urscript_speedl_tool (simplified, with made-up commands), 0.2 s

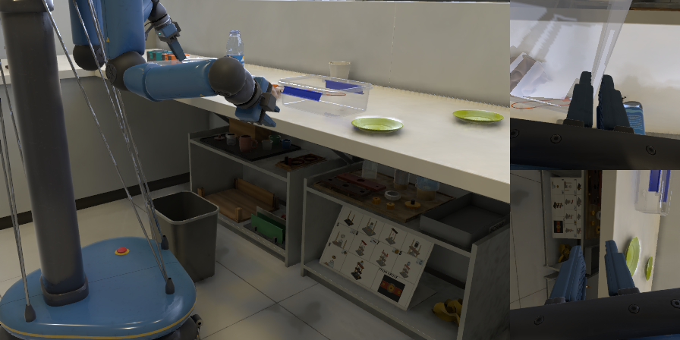R 38 268 1153, 42 53 74, 26 -85 46, 26. L -268 208 1830, 42 88 22, -47 0 88, 12. Base. Camera 1091, 0 33 94, 100 0 0

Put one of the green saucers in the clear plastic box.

right: speedl(in_tool([0.000, 0.000, 0.000, 0.00, 0.00, 0.00]), a=5)
right: rq_move(185)
left: speedl(in_tool([0.000, 0.000, 0.000, 0.00, 0.00, 0.00]), a=5)
left: rq_move(255)
set_base([0.147, -0.120, 0.11])
